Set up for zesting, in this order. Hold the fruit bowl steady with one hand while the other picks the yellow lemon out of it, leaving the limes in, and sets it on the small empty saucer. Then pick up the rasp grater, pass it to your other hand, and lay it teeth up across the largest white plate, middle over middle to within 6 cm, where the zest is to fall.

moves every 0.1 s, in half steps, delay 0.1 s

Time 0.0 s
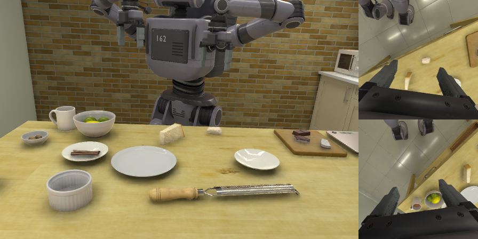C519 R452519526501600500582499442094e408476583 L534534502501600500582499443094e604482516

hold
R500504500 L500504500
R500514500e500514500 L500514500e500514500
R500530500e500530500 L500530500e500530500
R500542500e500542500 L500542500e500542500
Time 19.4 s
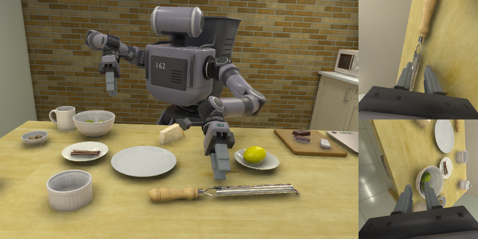C519 R439561493514579440496440420030e396518589 L529585390510549414492587549025e570563492

hold
hold
hold
L500508487
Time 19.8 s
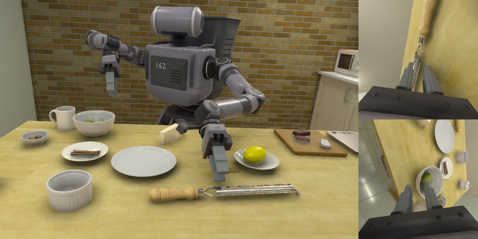C519 R439561493514579440497440420030e396518589 L529585390511547412494588546025e570562492

L502518476
L500520470e475496494
L501516472e477488493
L502512476e478486493
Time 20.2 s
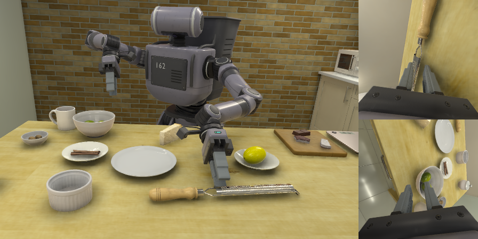C519 R439561493514579440497440420030e397518589 L529588386511547412494588546025e566561491

L504512475e479488494
L504512475e477492495
L506512473e475492496
L506512475e475492496
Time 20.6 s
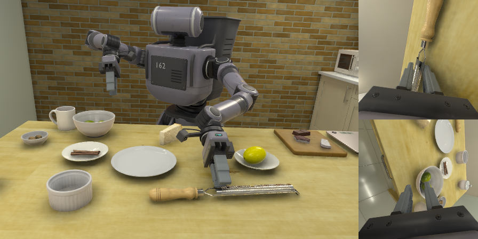C519 R439561493514579440497440420030e396518589 L529588382512547412494588546025e562558490

L507512477e475494494
L505512484
hold
hold
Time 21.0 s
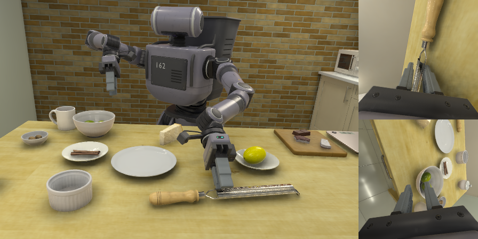C519 R439560493514579440497440420030e396518589 L529588379512547413494588547025e558557489

hold
L502512495500500500496
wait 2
L504512492
hold
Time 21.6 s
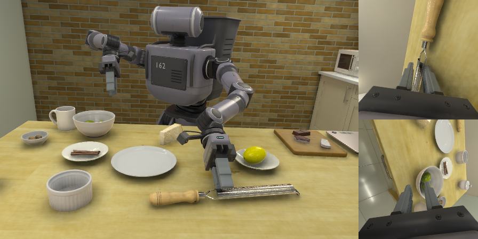C519 R439561493514579440497440420030e396518589 L530588378512547412494588546021e558557489

L501510497500500500496
hold
L500506500500500500496
hold
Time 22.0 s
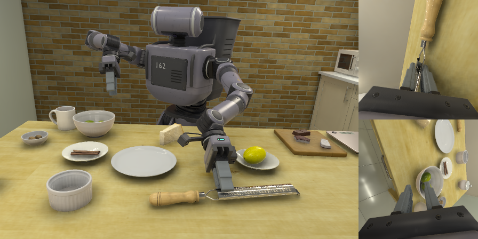C519 R439561493514579440497440420030e396518589 L530589378512547412494588546013e557557489

L500504500502502499497
hold
L500506500500500500497
hold
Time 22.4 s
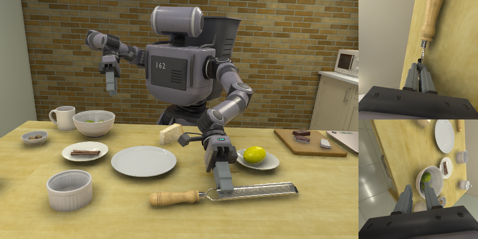C519 R439561493514579440497440420030e396518589 L530588377511546412494589546007e557557489

L498510501503500501497
hold
hold
L498510501502500499506
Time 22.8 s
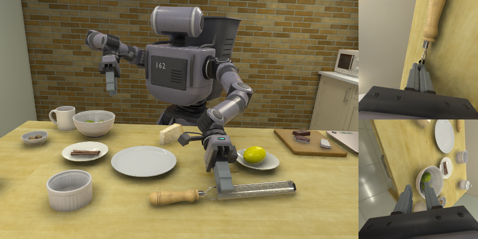C519 R439561493514579440497440420030e396518589 L530588377512546412494589546006e557557489

Le499492498
L500510500
hold
L501510497
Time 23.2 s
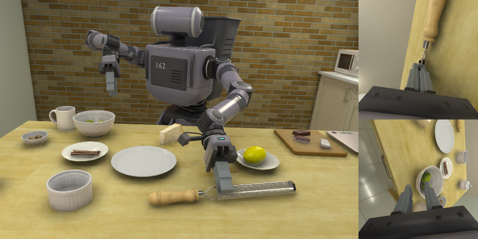C519 R439561493514579440497440420030e396518589 L530588377512546412494589546006e557556489

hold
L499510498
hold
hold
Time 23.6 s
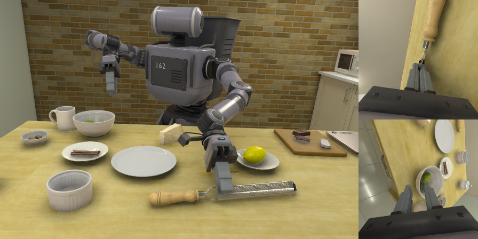C519 R439561493514579440497440420030e397518589 L530588377511546412494589546006e557555489

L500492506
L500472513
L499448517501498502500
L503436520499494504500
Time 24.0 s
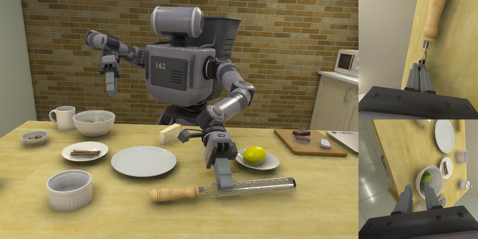C519 R439561493514579440497440420030e397518589 L530583379512547413493588547006e561553489

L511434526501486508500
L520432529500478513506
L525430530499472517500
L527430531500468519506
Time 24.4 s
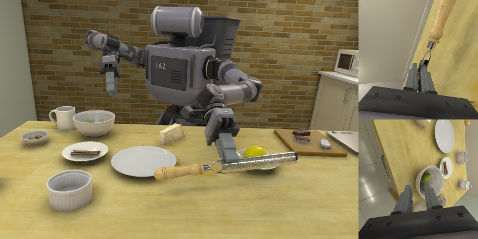C519 R439561493514579440497440420030e397518589 L533571384519548414482587545010e565550489

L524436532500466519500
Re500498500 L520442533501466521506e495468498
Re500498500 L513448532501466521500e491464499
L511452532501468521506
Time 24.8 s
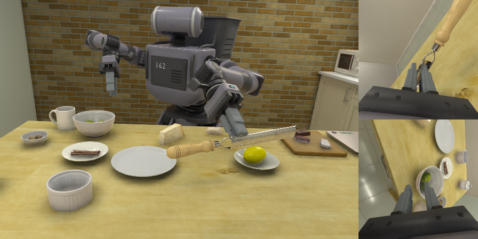C519 R439561493514579440497440420030e397518589 L538557391532552421459583538012e566544489

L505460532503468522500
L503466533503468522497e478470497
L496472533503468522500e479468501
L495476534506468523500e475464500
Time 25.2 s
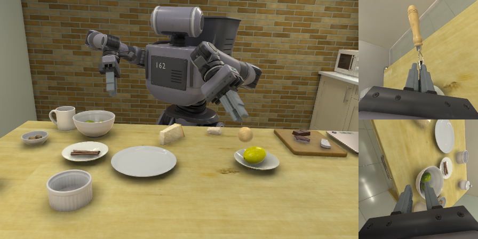C519 R439561493514579440497440420030e397518589 L538548399541560431436573525008e561536488

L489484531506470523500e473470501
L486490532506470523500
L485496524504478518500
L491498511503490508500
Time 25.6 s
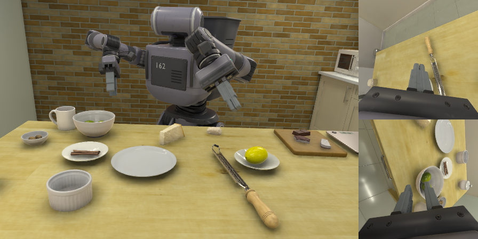C519 R439561493514579440497440420030e397518589 L535546405544569442421560513001e556531489

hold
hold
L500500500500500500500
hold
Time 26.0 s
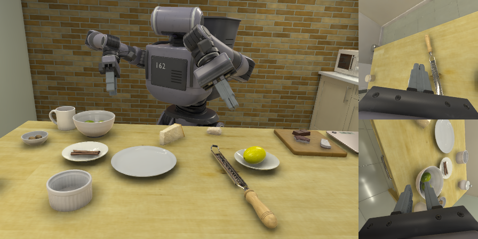C519 R439561493514579440497440420030e397518589 L535546406544570443421560512001e555531489

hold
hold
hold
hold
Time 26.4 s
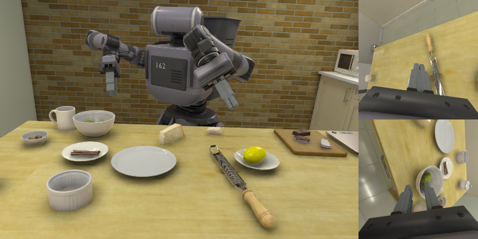C519 R439561493514579440497440420030e397518589 L535546406544570443421560512001e555531489

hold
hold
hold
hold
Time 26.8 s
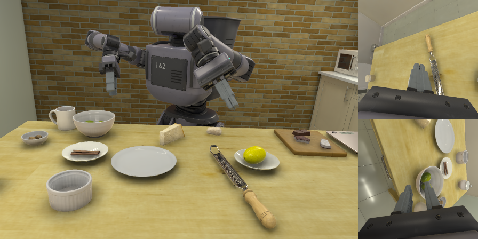C519 R439561493514579440497440420030e397518589 L535546406544570443421560512001e555531489

hold
R504500499502502495526 L501510497500496506540
R510500499506506487500 L504522494501492515540
R514500497511508482500 L506536492503488520540
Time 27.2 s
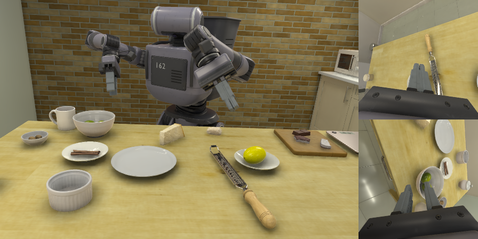C519 R440561493515579441494441419030e397518589 L535547405543571444419557510001e555531488

R518500498515510476500 L508546491505486526540
R520500497516512473500 L507550489503484528517
R522500497516512471500 L511550488502484531500
R521498495514512472500 L508548487502484531500
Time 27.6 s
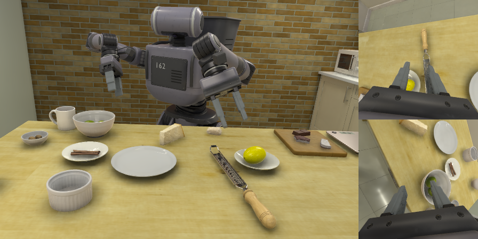C519 R444560492527582449476454414056e398521585 L537558403533580450408538501054e556535488

R521498495516514471500 L508550487504482530500
R522498497516512473500 L506550487504484530500
R520498497516512473500 L507550489504484530500
R520498497514512474500 L507546489503484528500
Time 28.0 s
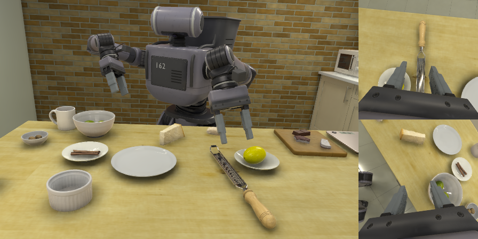C519 R449560491539581456460471413056e400524582 L539569400520588456402517490054e558539488

R518498496512512475500 L506544487503484527500
R513498495510508480500 L505534490501488523500
R510498499508506487500 L504524494501492516500
R506500500 L503510497
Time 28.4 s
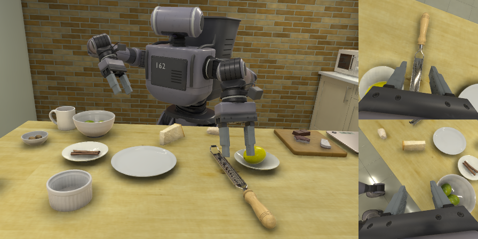C519 R452560490548578459451485414056e401527581 L540576398509591458402501481054e558541488

R502500499501500497500
L498500501500500500500
hold
L500504500
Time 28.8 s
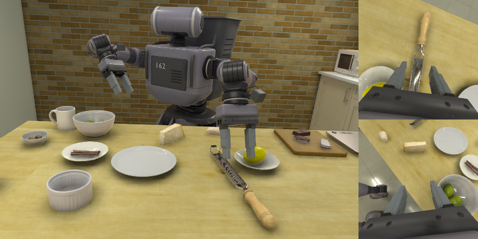C519 R452560490549578460451486414056e401527580 L540577398508591459402500480054e558542488

L501516496
L501532491
L499542490
L499542490
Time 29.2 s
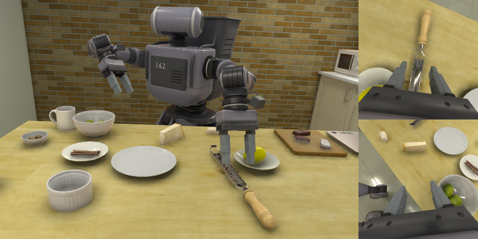C519 R452560490549578460451486414056e401527580 L540582397508591459402500480054e557543488

L498536494
L499530496
L501526497
L500522500
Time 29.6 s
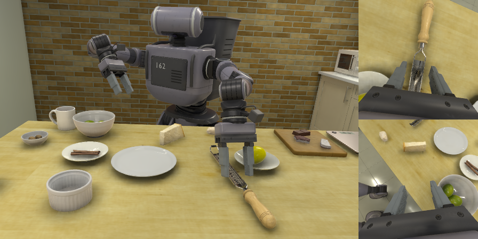C519 R452559490549578460451486414056e401527580 L540589396508591459402500480054e555545488

L500512500
L500504500
hold
L500500500500500500492
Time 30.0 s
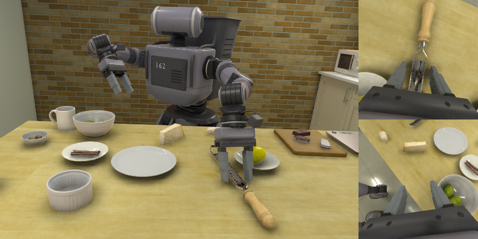C519 R452560490549578460451486414056e401527580 L540591396508591459402500481054e556547488

hold
hold
L500500500500500500492
hold
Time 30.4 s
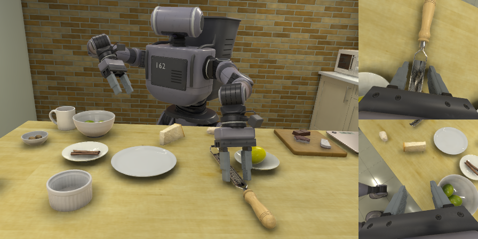C519 R452560490549578460451486414056e401527580 L540591396508591459402500481040e555547488

L500500500500500500492
hold
L500500500500500500492
hold
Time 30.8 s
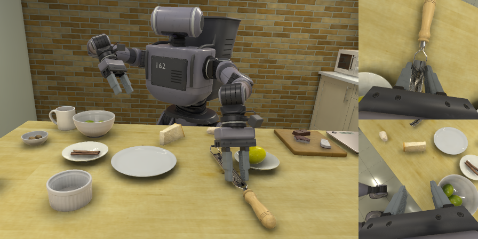C519 R452560490549578460451486414056e401527580 L540591396508591459402500481030e555547488

hold
hold
L500500500500500500492
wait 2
R506498498502504495500 L500478500
R510498499508508487500 L498458501
R516496497511510477500 L496444506498500505500
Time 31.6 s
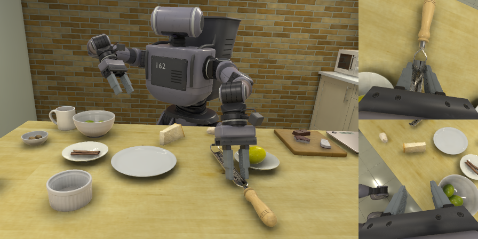C519 R453559490550577460449489415056e402527580 L540588396508591459402500480030e555546488

R520496495516512471500 L491444510498500511500
R523496494517512469500 L481452517494500521500
R524496496518512471500 L467466528493500530500
R523496494518514471500 L467474532491500535500
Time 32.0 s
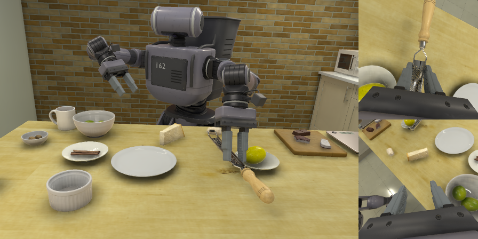C519 R457559489562570464442509419056e403531578 L537578399499590456403489480030e561544488

R523494494517514469500 L464474536492502539500
R521494495517514469500 L462472536491502541500
R521494493517514469500 L462472536492500539500
R523494492517514469500 L464472536492500539500
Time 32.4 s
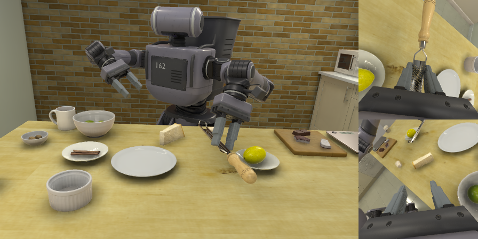C519 R462557488573559465439533428056e404535577 L529572406474583450409461483030e576549492

R523494492517514469500 L463472534492502539500
R521494493518514471500 L465472535490500539500
R521494493516514471500 L465472535489500537500
R521494493517514469500 L465470535491500537500
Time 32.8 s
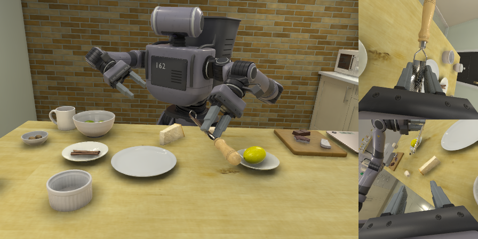C519 R466556486581547464442555440056e405540576 L521567413453568444424436486030e587553497

R518492492517514469500 L465470533492502539500
R520492491517514469500 L465470535492502539500
R521492493517514469500 L467470534489500537500
R521494493517514469500 L468468536490500539500
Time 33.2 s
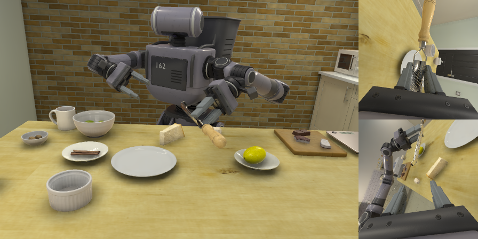C519 R471554484587530460453577456056e405546576 L513560421435546440447415492030e598553503

R518494492515514470500 L467470534492500539500
R518492492517514469500e499520503 L469468534491500537500
R516494490518514471500e499516503 L469468534489500537500
R518494490518514471500 L470468536489500537500
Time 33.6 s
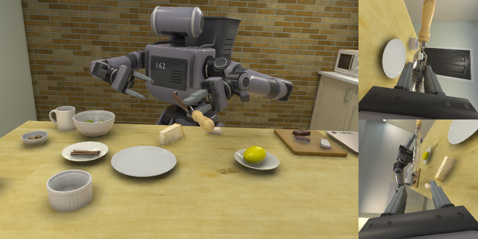C519 R475553482587516454468590471056e404551576 L506553428425522437473404498030e602553507

R520494491517514469500 L470470536491502537500
R518492492517514469500 L474474530493502530500
R516494492517512469500 L484484520496502520500
R516494490517514469500 L494492508498500511500
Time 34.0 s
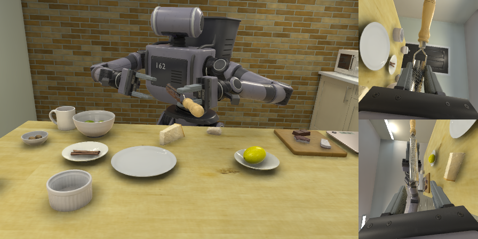C519 R478551480585503447488598485056e405556577 L501548435422503437494400503030e602559509

R516494490516512471500
R512494492512510479500 L500498500
R509498495509508484500
hold
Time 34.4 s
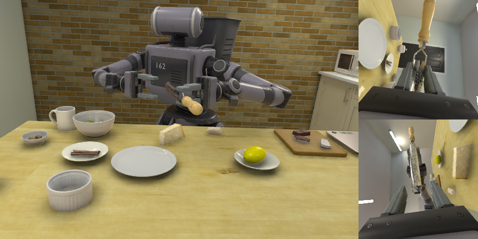C519 R481550479580495441502600495056e406560577 L500548435422501437496400504030e602560509

hold
hold
R518494490
R535488478
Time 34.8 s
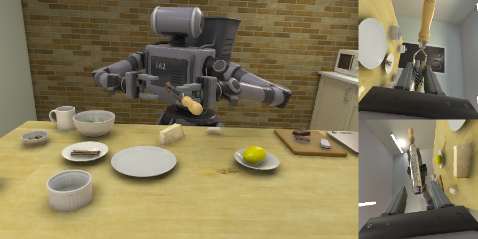C519 R481550479579494440504600496056e406561577 L500548435422501437496400504030e602560509

R544488474
R540492474
R534494476
R529496480
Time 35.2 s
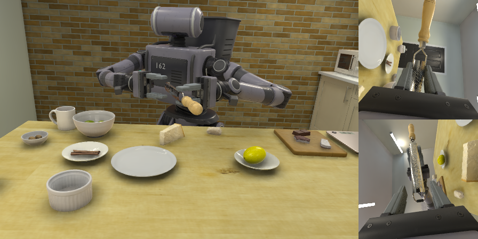C519 R490548473580494440504600496056e413559572 L500548435422501437495400504030e602560509

R515498489
hold
R500500500
R500500500500500500460
R500500500500500500460
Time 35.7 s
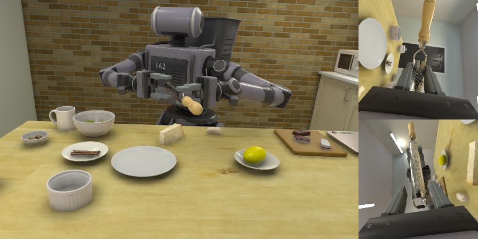C519 R493548471580494440504600496056e418558569 L500548435422501437496400504030e602560509

R500500500500500500460
R500500500500500500460
R500500500500500500490
R500500500500500500490
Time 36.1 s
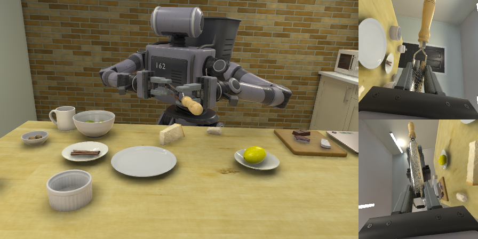C519 R493548471580494440504600496030e418558569 L500548435422501437496400504030e602560509

R500500500500500500490
hold
hold
hold
hold
L500500500500500500534
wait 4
L500500500
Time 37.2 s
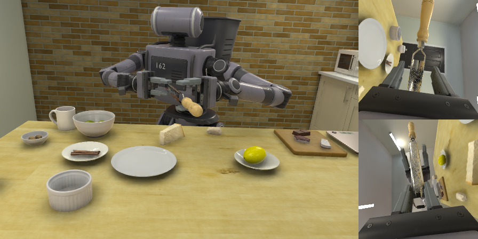C519 R493548471580495440504600497030e418557569 L500548435422501437496400504064e602560509

hold
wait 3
L508500506
L522500516
L531500523
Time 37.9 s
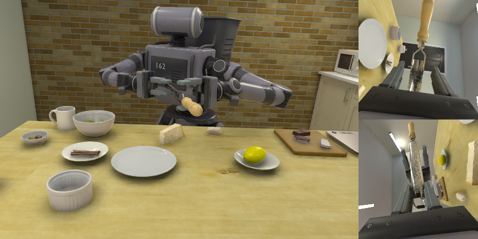C519 R493548471580495440504600497030e418557569 L503548436422501437496400504064e604559511

L531498523
L528498520
L520498514
Re507518502 L509498508
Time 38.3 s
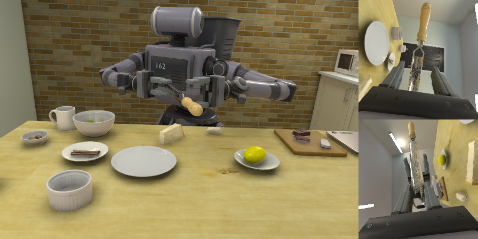C519 R493548471580495440504600496030e418557569 L508547440422501437496400504064e610555516

R500500500e511530502
Re515532501
Re516532503
Re518530502
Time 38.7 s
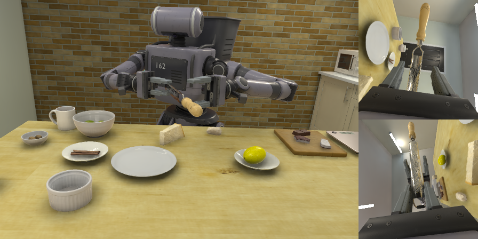C519 R493548471580494440504600496030e420563569 L509547441422501437496400504064e610555516

R500500500e518530502
R500502500498500501500e515524501 L509498501
R499504498498500505500e508508499 L522492503
R497504497496500508500e501498502 L529490505
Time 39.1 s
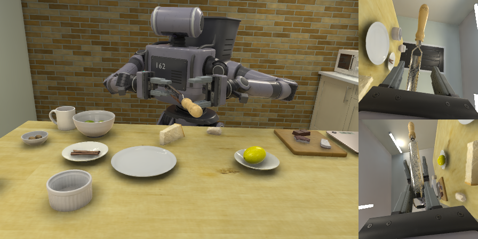C519 R493549471580496440503600496030e423567569 L511546441422501437496400504064e612553518

R495504498496502508500 L531488504
R492510494494502515500 L532486502
R489516491491502524500 L536482500
R487522487490502533500 L530486500e510502518
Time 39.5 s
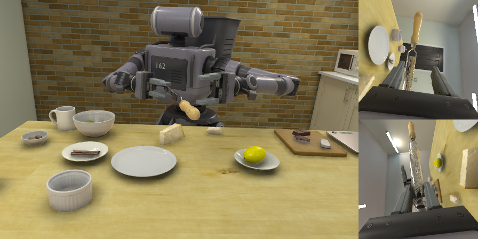C519 R491551469579503439491599493030e422564569 L518543441422501438495400504064e615550522

R485526486491502535500 L515492501
R483524487491502535500
R483526487491504535500
R483524487489502535500
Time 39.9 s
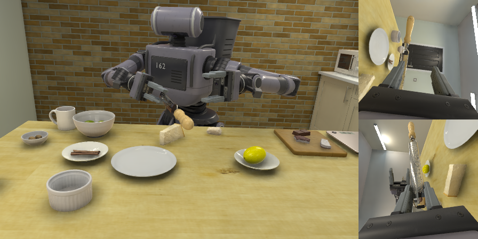C519 R488557467575519437466593488030e420557568 L519542442422501438495400504064e616551523

R482524485489502535500
R482524485489502535500
R482524485489502535500
R480524486489502535500
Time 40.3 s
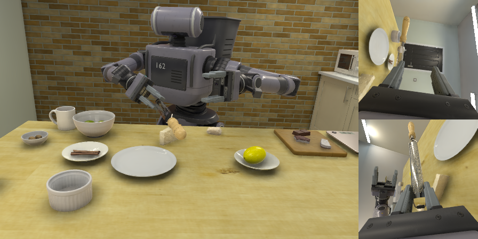C519 R484562463567534434442580482030e421552567 L519542442422501437496400504064e616551523

R481522487491504535500
R480522486490504533500
R482522485489502535500
R480524486489502535500
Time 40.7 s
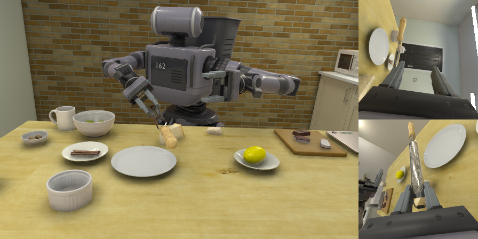C519 R481567461557544431426564479030e422548566 L519542442422501437496400504064e616551523

R480520486489502535500
R480522484491502535500
R480520486491502535500e513490494
R480520486489502535500
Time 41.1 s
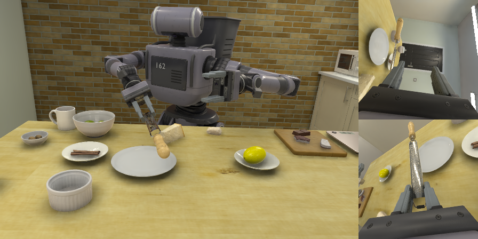C519 R477572458543553427412540477030e424543565 L519542442422501437495400504064e616551523

R480522486489504535500
R480520486490504533500
R480516486490502533500
R481514487491502529500
